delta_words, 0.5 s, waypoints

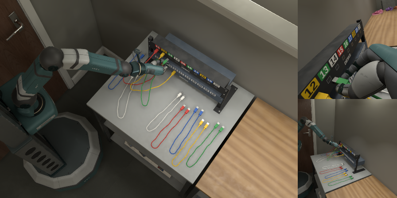R 62 1469 816, 49 52 70, 82 0 -57, 3, tips 15 33 124, 16 59 126, 7 45 62. Base. Camera 2480, -1 92 38, 100 1 0

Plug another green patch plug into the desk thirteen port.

R right 2 up 1 away 3 tipaway 0 close 3t501507498i501492497m500500500 B500500500
